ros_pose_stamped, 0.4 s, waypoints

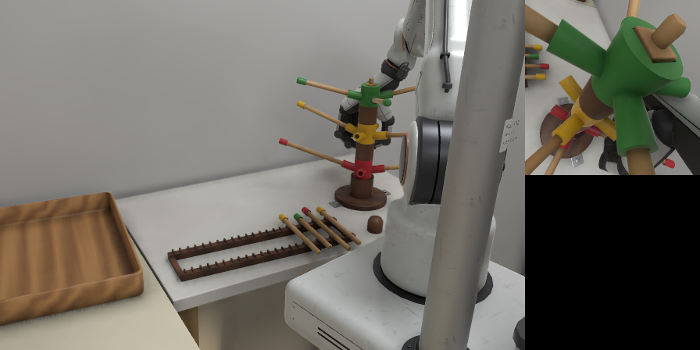R 525 -401 106, -17 -9 -98, 86 48 -19, 6, tips 25 47 155, 25 86 157, 9 62 105, -14 58 94, -30 56 85. Base. Camera -327 658 617, 70 -59 -40, -64 -77 2
pose: {position: {x: 0.5249, y: -0.4012, z: 0.1056}, orientation: {x: -0.503, y: -0.859, z: 0.083, w: 0.051}}
gripper: {position: 0.0058}
thumb: {thumb_x: 0.0246, thumb_y: 0.0469, thumb_z: 0.1549}
index: {index_x: 0.0252, index_y: 0.0862, index_z: 0.1568}
middle: {middle_x: 0.0092, middle_y: 0.0619, middle_z: 0.1051}
ring: {ring_x: -0.0143, ring_y: 0.0577, ring_z: 0.0936}
little: {little_x: -0.0302, little_y: 0.0555, little_z: 0.0846}
base: {forward: 0.0000, left: 0.0000, turn_left: 0.000}

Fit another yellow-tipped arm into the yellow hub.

pose: {position: {x: 0.5617, y: -0.3874, z: 0.2087}, orientation: {x: -0.342, y: -0.939, z: 0.037, w: -0.016}}
gripper: {position: 0.0050}
thumb: {thumb_x: 0.0246, thumb_y: 0.0480, thumb_z: 0.1548}
index: {index_x: 0.0253, index_y: 0.0859, index_z: 0.1567}
middle: {middle_x: 0.0091, middle_y: 0.0622, middle_z: 0.1050}
ring: {ring_x: -0.0144, ring_y: 0.0577, ring_z: 0.0931}
little: {little_x: -0.0297, little_y: 0.0556, little_z: 0.0849}
base: {forward: -0.0001, left: 0.0000, turn_left: 0.000}
